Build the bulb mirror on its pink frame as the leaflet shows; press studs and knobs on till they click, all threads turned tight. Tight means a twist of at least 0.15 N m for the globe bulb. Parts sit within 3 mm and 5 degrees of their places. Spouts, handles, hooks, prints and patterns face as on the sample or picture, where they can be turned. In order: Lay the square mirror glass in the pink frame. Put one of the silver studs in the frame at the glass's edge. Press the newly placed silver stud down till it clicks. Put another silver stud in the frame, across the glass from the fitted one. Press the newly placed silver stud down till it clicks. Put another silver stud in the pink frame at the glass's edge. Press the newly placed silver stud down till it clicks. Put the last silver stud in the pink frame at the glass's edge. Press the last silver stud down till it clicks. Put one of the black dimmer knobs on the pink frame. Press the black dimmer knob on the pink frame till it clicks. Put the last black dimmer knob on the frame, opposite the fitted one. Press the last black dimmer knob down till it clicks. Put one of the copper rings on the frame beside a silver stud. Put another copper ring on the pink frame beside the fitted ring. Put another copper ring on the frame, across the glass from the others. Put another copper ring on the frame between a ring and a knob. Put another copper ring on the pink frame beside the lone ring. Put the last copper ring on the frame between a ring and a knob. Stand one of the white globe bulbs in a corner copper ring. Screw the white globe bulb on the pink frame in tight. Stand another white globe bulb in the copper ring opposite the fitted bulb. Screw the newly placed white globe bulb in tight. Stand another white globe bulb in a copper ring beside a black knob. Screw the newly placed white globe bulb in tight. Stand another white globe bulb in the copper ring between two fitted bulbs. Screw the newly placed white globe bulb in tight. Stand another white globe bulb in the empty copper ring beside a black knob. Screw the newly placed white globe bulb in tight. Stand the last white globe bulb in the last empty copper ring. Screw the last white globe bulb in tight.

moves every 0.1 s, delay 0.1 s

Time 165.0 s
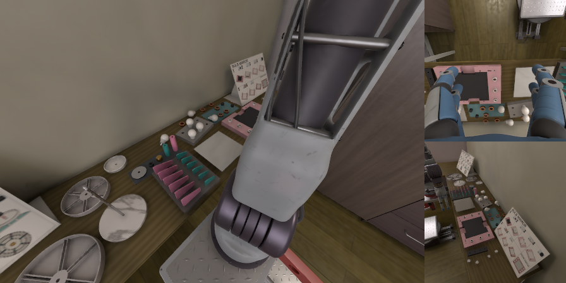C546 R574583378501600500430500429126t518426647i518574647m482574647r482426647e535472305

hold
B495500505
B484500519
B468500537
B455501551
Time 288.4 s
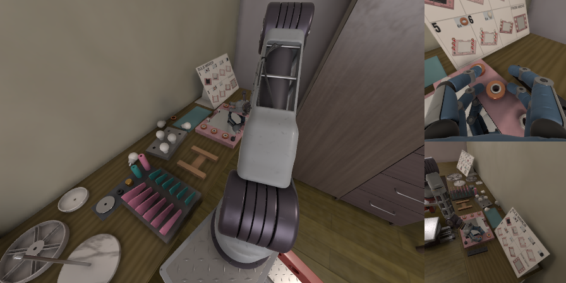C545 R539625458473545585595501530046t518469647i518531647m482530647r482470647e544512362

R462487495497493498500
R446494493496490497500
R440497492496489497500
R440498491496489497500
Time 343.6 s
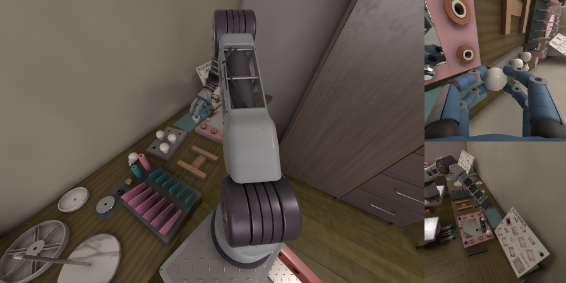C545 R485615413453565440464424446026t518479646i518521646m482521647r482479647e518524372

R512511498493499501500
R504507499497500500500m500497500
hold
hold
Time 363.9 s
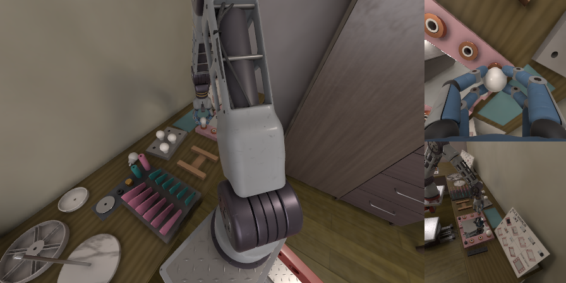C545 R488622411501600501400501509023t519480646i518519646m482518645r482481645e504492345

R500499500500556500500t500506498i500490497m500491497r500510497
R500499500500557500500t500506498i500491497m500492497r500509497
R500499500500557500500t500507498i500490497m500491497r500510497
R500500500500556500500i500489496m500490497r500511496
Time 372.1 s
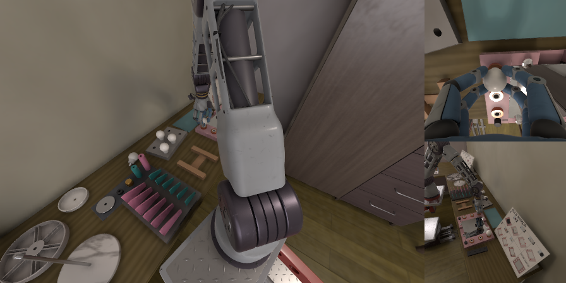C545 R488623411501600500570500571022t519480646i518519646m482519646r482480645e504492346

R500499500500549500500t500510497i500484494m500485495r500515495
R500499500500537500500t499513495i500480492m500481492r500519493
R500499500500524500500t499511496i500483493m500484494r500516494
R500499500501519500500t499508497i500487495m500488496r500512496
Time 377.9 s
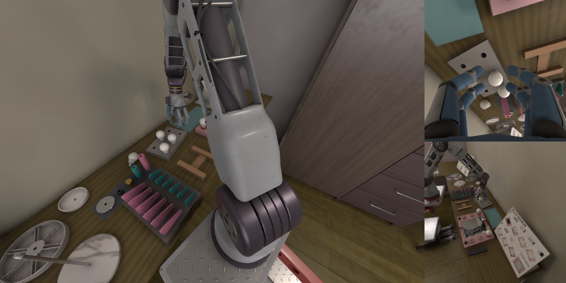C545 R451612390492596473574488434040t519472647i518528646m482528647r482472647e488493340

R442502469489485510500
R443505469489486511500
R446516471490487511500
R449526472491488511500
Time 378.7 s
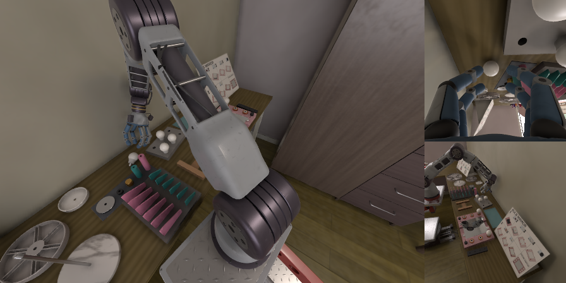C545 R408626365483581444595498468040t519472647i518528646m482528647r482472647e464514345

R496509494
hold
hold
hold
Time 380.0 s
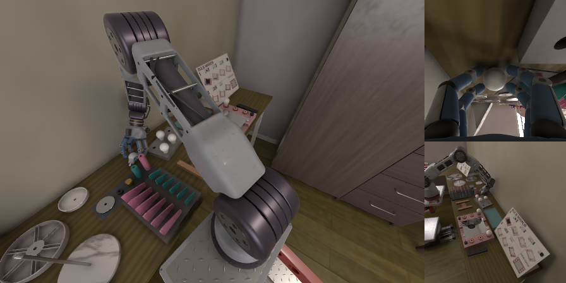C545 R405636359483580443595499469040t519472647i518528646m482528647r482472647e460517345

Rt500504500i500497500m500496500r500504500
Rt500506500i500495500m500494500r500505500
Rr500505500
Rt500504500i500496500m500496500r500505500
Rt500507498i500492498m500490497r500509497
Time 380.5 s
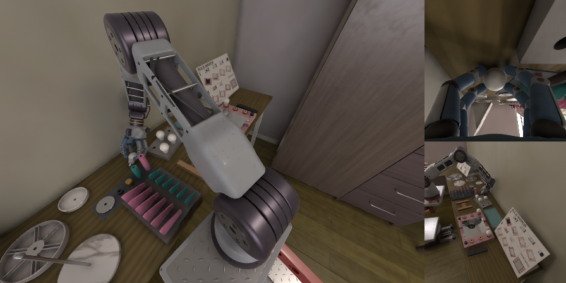C545 R405636359483580443595499469030t519477647i518524646m482523647r482476647e460517345

Rt500513496i500483495m500482494r500517494
Rt500509497i500488496m500486495r500512496
Rt499506498i500493498m500490497r500508498
R500498500t499502499i500498499m500495498r500504499
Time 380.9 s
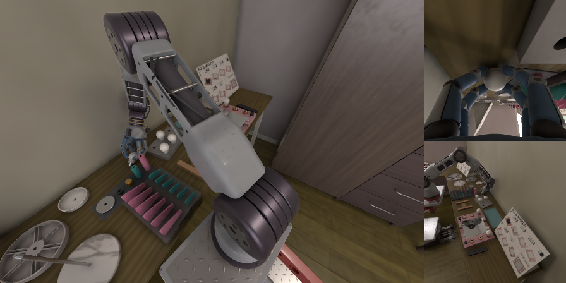C545 R405636359483580443595499469022t519481646i518519645m482520646r482480646e460517345

R500490500i500499500m500496499r500502500
R501480500501499501500t500502500i500499500m500497499
R502465500501497502500m500496499
R504452499501494503500
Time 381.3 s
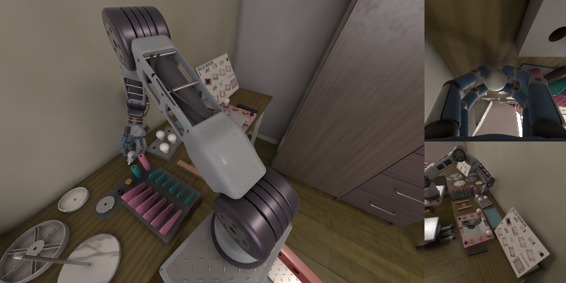C545 R406627359483581444596501471025t519480647i518520646m482521646r482479646e463511342

R507441499502491506500
R510436499502487508500t500502499i500499500m500497499r500502500
R514435499503483510500t499501499i500501500m500498499r500501500
R518437499504479512500
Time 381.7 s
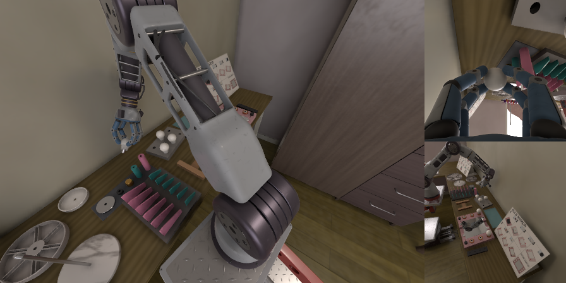C545 R409603359484581443598510486025t519480647i518521646m482521646r482479646e472497334

R525438500504475515500m500498500r500500499
R531443502504472517500i500499499m500496499r500502499
R540453505504470518500t500504499i500495499m500493498r500505499
R549464507504469519500t500506498i500492498m500490497r500507498
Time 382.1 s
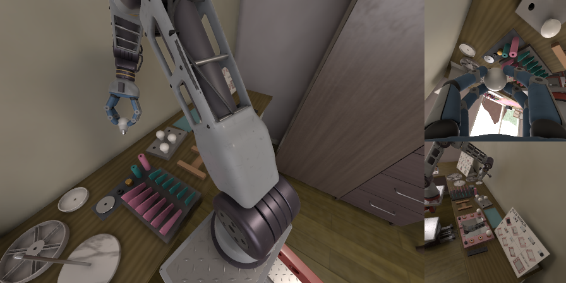C545 R421577359486581443591533525026t518479646i518521646m482521647r482479646e484485326

R556475510504468519500t500507498i500492498m500489497r500509498
R561483513503468519500t500506498i500494498m500491497r500507498
R563489516503470518500t500505499i500496499m500493498r500506499
R564493517503472517500t500503499i500497499m500494498r500504499
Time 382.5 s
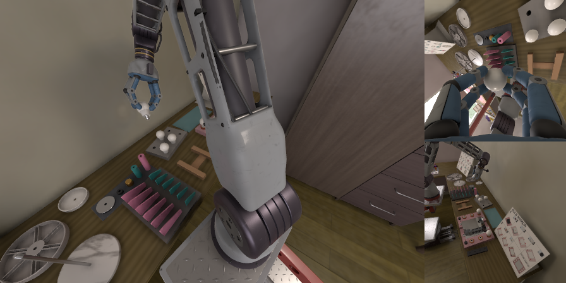C545 R446567364490581442557552563023t519480646i518520645m482520646r482480646e497479323

R564497518502472516500t500502499i500498500m500496499r500503499
R564501519502472516500i500499500m500497499r500502499
R563504520502472517500t500501499i499500500m500498499r500501499
R563507521502471517500t500502499i500498499m500496499r500503499
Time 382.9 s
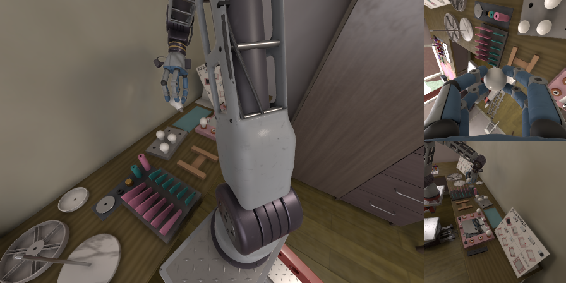C545 R474566372493581441512559580025t519480646i518520646m482521646r482480646e507478325

R562512523502470518500t499505499i500495499m500492498r500506499
R559517523502469519500t499507498i500491497m500488496r500510497
R553524523501468520500t499509497i500489496m500487495r500512496
R545529521501467520500t500507498i500491497m500489496r500510497
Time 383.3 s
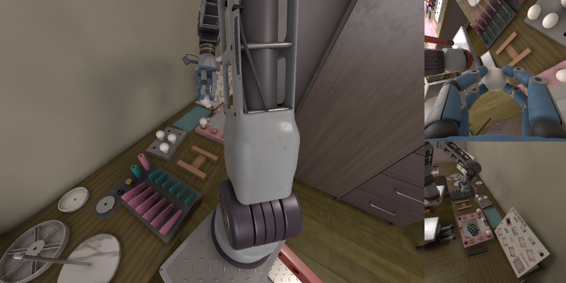C545 R500571381497581441460553575023t519480646i518520645m482520646r482480646e515482333

R536537520500466520500t500505499i500494499m500491498r500507498
R528543518500467520500i500495499m500492498r500506498
R521554516500470519500t500504499i500496499m500493498r500505499
R515559513500473517500t500503499i500497499m500495498r500503499
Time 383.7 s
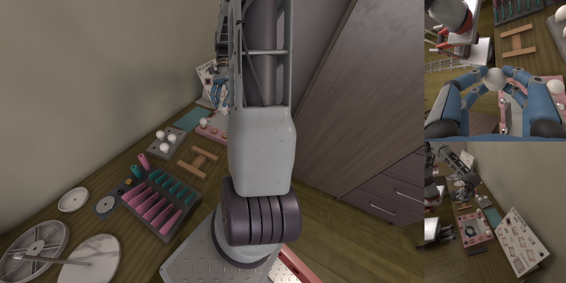C545 R515588389501580440416534543023t519480646i518520646m482520646r482480646e519491346

R508560509500480512500t500502500i500498500m500496499r500502500
R504553505500488508500t499501500i500499500m500497499r500501500
R502540503501494504500t499501500i499500500m500498500r500501500
R501526501501497501500r500501500
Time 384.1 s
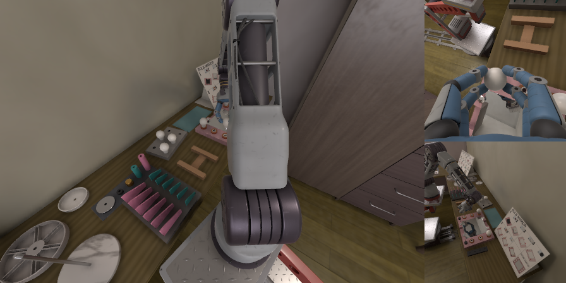C545 R519614392503580439403518518025t519480647i518520646m482521646r482479646e519502357

R500512500t500501500i500501500m500499500r500500499
Rt500500499
Rr500499500
hold
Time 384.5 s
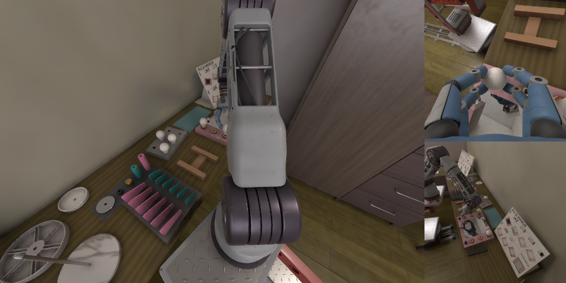C545 R519617392504580440403518517026t519479647i518521646m482521647r482479646e519504359

Rt500502499i500498499m500496498r500502500
Rt500506499i500493498m500491497r500508498
Rt500510497i500488496m500486495r500513496
Rt500510497i500488496m500486495r500514495
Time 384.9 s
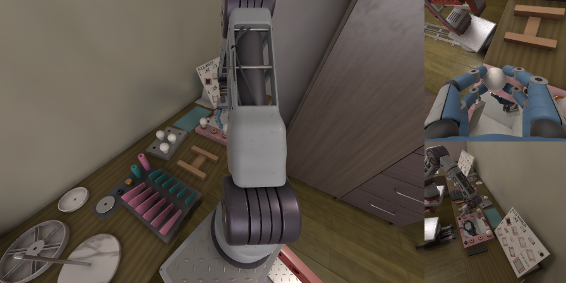C545 R519617392504580440403518517024t519480646i518520645m482520646r482480646e519504358

R500501500t500507498i500491498m500489497r500510497
R500504500t499505499i500494499m500492498r500506499
R499506500t499503499i500496499m500494498r500504499
R499508500t499502499i500498499m500495498r500503499
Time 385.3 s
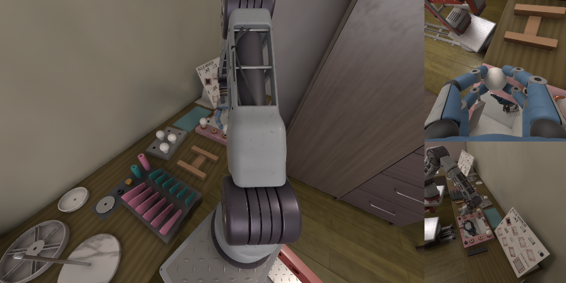C545 R519618392504580440403518518023t519480646i518520646m482520646r482480646e519504359

R500508500t500502499i500499499m500497499r500502499
R500505500t500501500i500499500r500501500
Rt500502499r500502499
Rt500505499i500495499m500494499r500505499
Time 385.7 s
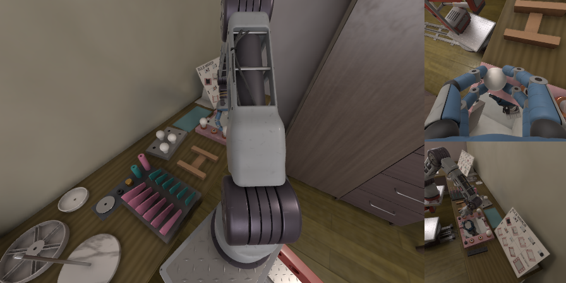C545 R519620392504580440403518517025t519479647i518520646m482520646r482479646e518506360

Ri500496499
Rt500503499i500497499m500496499r500504499
Rt500501500i500499500m500499500r500501500
Rt500499500i500501500m500501500r500499500
Rt500499500m500501500r500499500
Rt500499500i500502500m500502500r500499500
Rt500498500i500502500r500498500
Rt500496500i500504500m500504500r500496500
Rt499495500i500504500m500504500r500495500
Rm500504500
Ri500503500m500503500r500498500
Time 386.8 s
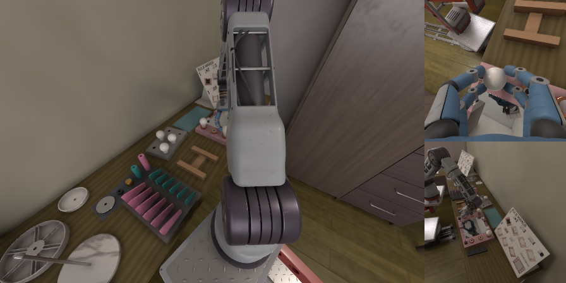C545 R519620392504580440403518517035t519474647i518524646m482525647r482474646e518506360

hold
hold
R500500500501499501500
R500500500504493506500
R500499499507484511500
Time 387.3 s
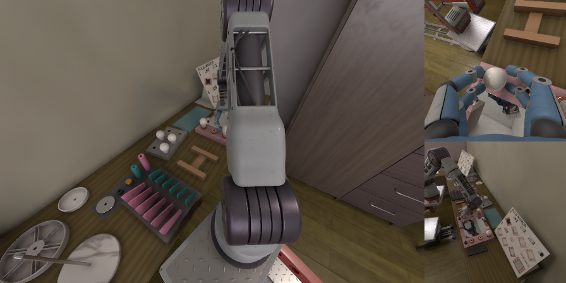C545 R519620392504582442402514514038t518472647i518527646m482527647r482473646e519504359

R501499498511474516500
R501499497515466520500
R500499497517461520500
R500499497518459518500
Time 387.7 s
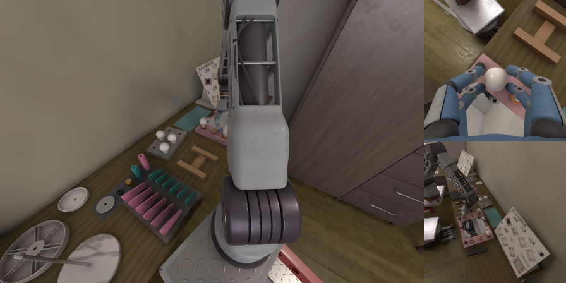C545 R519620392503591458404491474038t518472647i518527646m482527647r482473646e519494350

R500499497518457515500
R501499497518457511500
R500499497516460508500
R500499498514464505500
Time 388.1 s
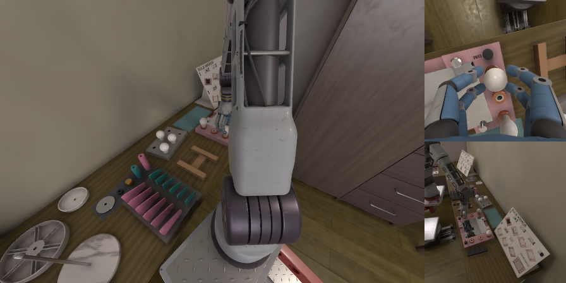C545 R519620391502599485441489420038t518472647i518527646m482527647r482473646e520485338

R500500499511473503500
R500500498508483502500
R500500499504491501500
hold
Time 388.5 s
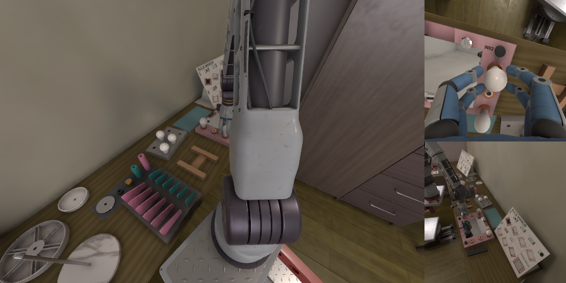C545 R519620391500600500475500403038t518472647i518527646m482527647r482473646e520482333

hold
hold
Rt500504499i500498500m500497500r500503500
R500500500500501499500t500506499i500496500m500495500r500504500
R500500500500502499500t500505500r500504500
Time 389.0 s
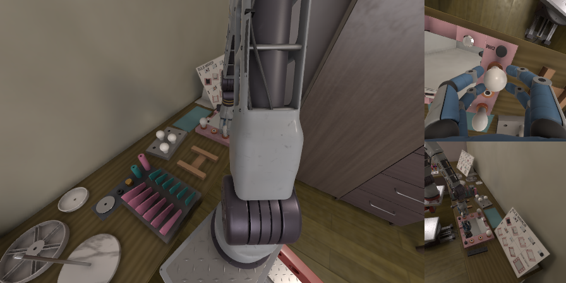C545 R519620391501600500474500403032t518477646i518525646m482524647r482476646e520482333

R500500500500506500500t500503500i500496500m500496500r500504500
R500500500500524500500t500502499i500496499m500495499r500504499
R500500500500544500500t500510497i500486496m500484495r500515496
R500500500500554500500t500515495i500480493m500478492r500521492
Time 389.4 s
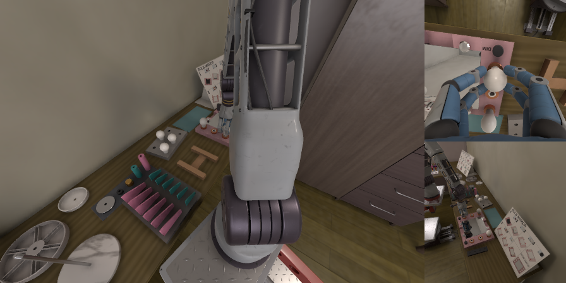C545 R519620391501600500442501418026t518479646i518521646m482521646r482479646e520482334

R500500500500555500500
R500500500500555500500
R500500500500555500500t500511496i500485494m500483493r500516494
R500499500500555500500t500508497i500488496m500486495r500513495
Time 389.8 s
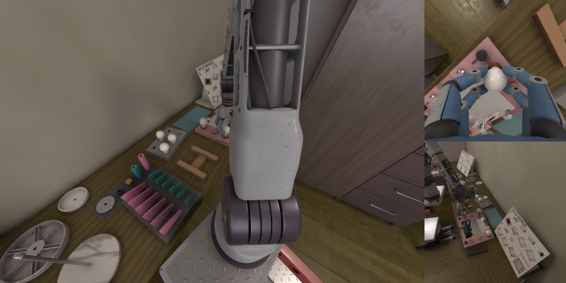C545 R519620391501600500401501487023t519481646i518520645m482519646r482480646e520482334

R500499500500555500500t500506498i500490497m500489496r500510497
R500500500500555500500t499505498i500492498m500491497r500509497
R500500500500555500500i500493498m500492497r500508497
R500500500500556500500t499505499i500494499m500493498r500508498
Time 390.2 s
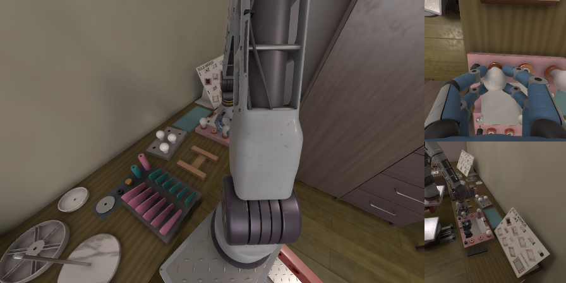C545 R519620391501600500423501564024t518479646i518520646m482520646r482480646e520482334

R500500500500556500500t500506498i500493498m500492497
R500500500500555500500t500507498i500492498m500490497r500510497
R500500500500555500500
R500500500501555500500t500506498i500493498m500491497r500509497
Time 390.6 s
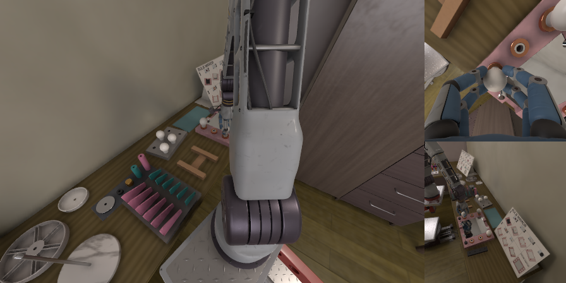C545 R519621391500600499496501600024t519480646i518520646m482520646r482480646e520482334

R500500500501555500500t500505498m500492497r500508497
R500500500500555500500
R500500500500555500500i500494498
R500500500500555500500t500506498i500492497m500491497r500509497
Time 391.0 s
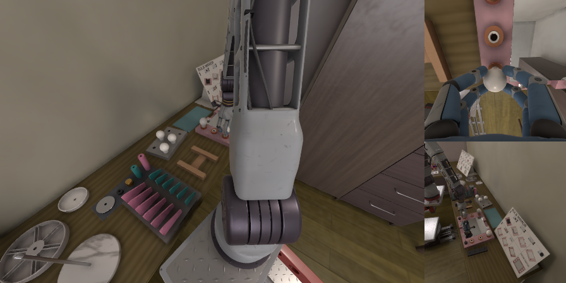C545 R519621391500600500578500563025t519480646i518520646m482520646r482480646e520482334

R500500500500555500500t500508498i500490497m500489497r500511497
R500500500500555500500i500489496m500487495r500512496
R500500500500555500500r500513496
R500499500500556500500m500488496r500512496
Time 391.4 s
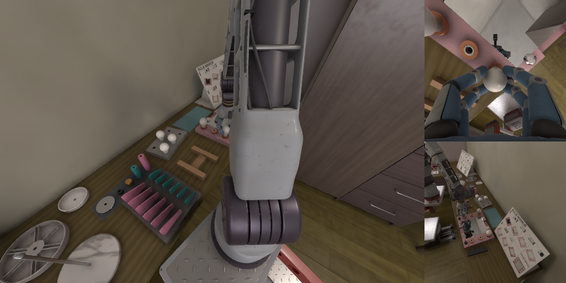C545 R519621391500600500600500495024t519480646i518520645m482519646r482480646e520482334

R500499500500556500500t499506498i500491497m500490497r500510497
R500500500500555500500i500492498m500491497r500509497
R500500500499555500500t499505498i500493498m500492497
R500499500499555500500r500508497
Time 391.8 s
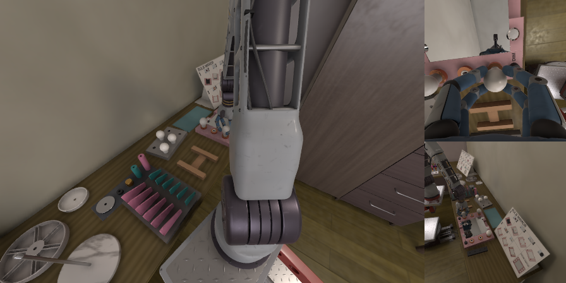C545 R519621391500600500564500423024t518480646i518520646m482520646r482480646e520482334

R500500500500551500500m500492498r500508498
R500500500500532500500t500506498m500490497r500509497
R500499500500512500500t500507498i500491497m500489497r500510497
Ri500490497m500489496r500511497
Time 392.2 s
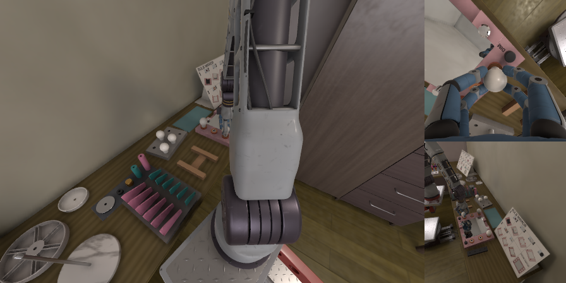C545 R519621391500600500519500402024t518480646i518520646m482520646r482480646e520482334

hold
Rt500505499i500493498m500492498r500508498
Rt500502499i500498499m500497499r500503499
R500500500500499499500t500499500i500501500m500501500r500499500
R500500500500498499500
R500500500499494500500t500499500i500501500m500501500r500499500
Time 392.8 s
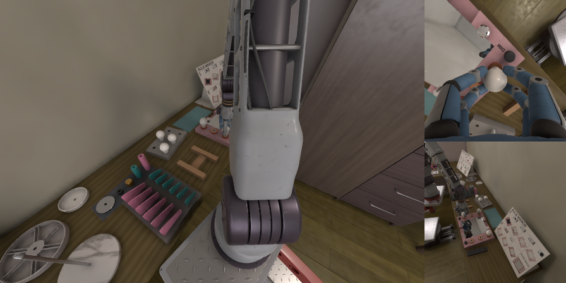C545 R519621391501600500520500402027t519479646i518521646m482521646r482479646e520482334

R500500500499475500500t500499500m500501500r500499500
R500500500500455500500t500497500i500503500m500503500r500497500
R500500500500446501500t500496500i500504500m500504500r500496500
R500500500500444501500i500503500r500497500
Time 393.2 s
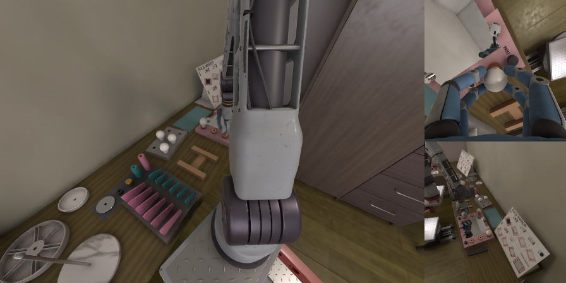C545 R519621391501600500562499422031t519477646i518523646m482523646r482477646e520482334

R500500500500444500500m500503500r500498500
R500500500500444500500t500499500r500499500
R500500500500444500500i500501500r500499500
R500500500500444500500t500499500m500501500r500499500
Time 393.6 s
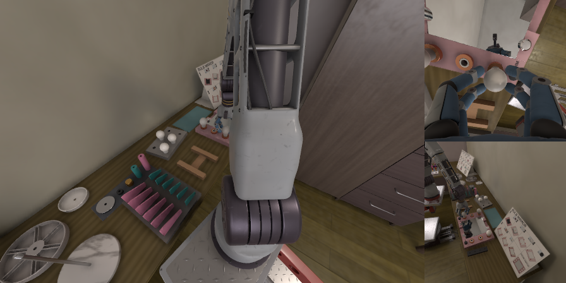C545 R519621391501600500600499494036t519474646i518526646m482526646r482474646e520482334

R500500500500444500500
R500500500500444500500
R500500500500444500500
R500500500500444500500
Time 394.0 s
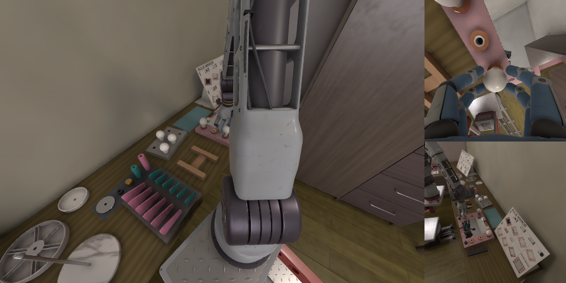C545 R519621391501600500571499571037t519473646i518527646m482527646r482473646e520482334

R500500500499444500500
R500500500499444500500i500501500
R500500500500444501500
R501500500500444501500
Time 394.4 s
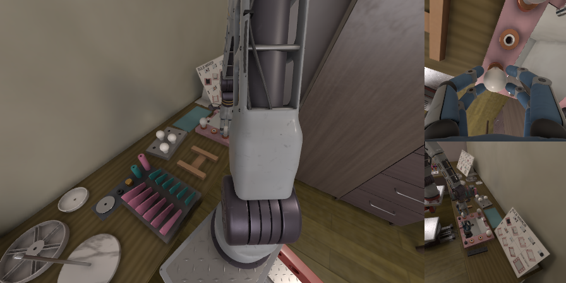C545 R519621391501600500494500600038t519473646i518527646m482527646r482473646e520482334

R501500500500444500500
R500500500500444500500
R499500500500444500500
R500500500500444500500
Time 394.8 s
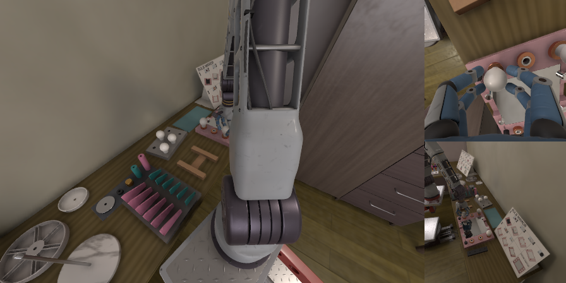C545 R519621391500600500415500553038t519473646i518527646m482527646r482473646e520482334

R500500500500444500500
R500500500500444500500
R500500500500444500500
R500500500500444500500
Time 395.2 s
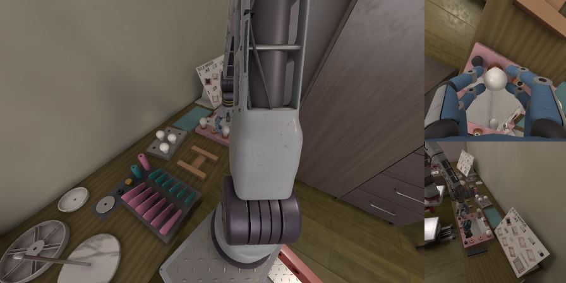C545 R519621391500600500402500482038t519473646i518527646m482527646r482473646e520482334

R500500500500444500500
R500500500500444500500
R500500500500444500500
R500500500500448500500
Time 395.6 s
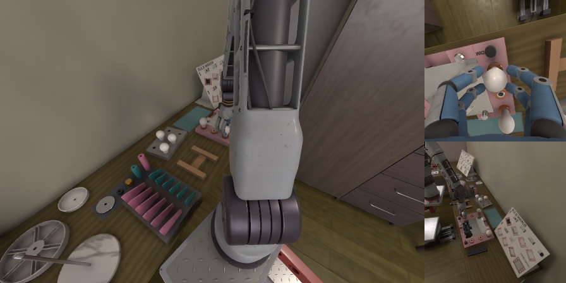C545 R519621391500600500448500415038t519473646i518527646m482527646r482473646e520482334

R500500500500467500500
hold
hold
R500500500500500500500
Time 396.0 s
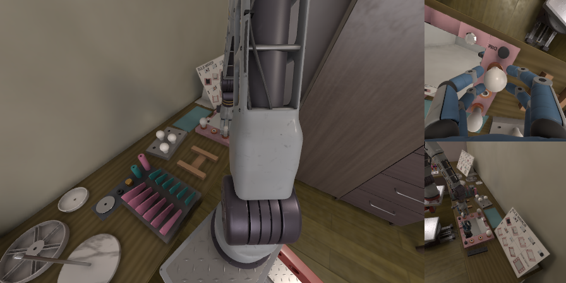C545 R519621391500600500485500401038t519473646i518527646m482527646r482473646e520482334

hold
Rt500501500m500499500r500501500
Rt500504500i500496500m500495500r500504500
R499499500500501500500
R499499500500502500500t500504500m500495500r500504500
R500500500500506500500t500503500i500496500r500503500
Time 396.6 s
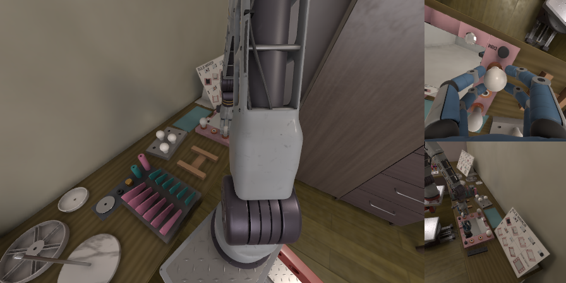C545 R519621391500600500484500401031t519477646i518524646m482523646r482477646e520482334

R500501500500525500500i500496500m500495499r500505499
R500500500500545500500t500510497i500486496m500485495r500515495
R500500500500554500500t500514495i500480493m500479492r500520492
R500500500500555500500t500514495
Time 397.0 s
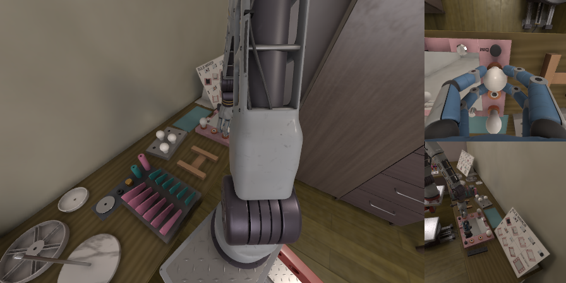C545 R519621391500600500433500425024t519480646i518520646m482519646r482481646e520482334

R500499500500556500500t500512496i500484494m500483494r500517494
R500499500500556500500t499510496i500486494m500485494r500516494
R500499500500556500500t499508497i500489496m500488496r500513496
R500499500500556500500t499506498i500491497m500491497r500510497
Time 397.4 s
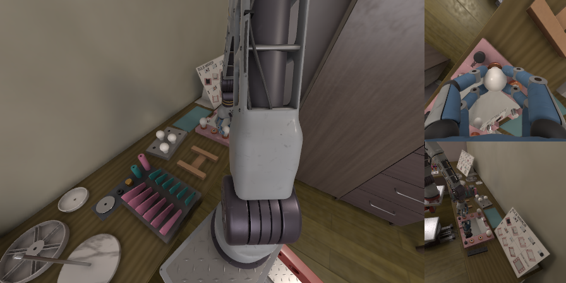C545 R519621391500600500400500500024t519480646i518520645m482518646r482481645e520482334

R500499500500556500500t500506498i500493498m500492497r500509497
R500499500500556500500t500506498r500509497
R500500500500556500500i500493498m500492497
R500500500500556500500
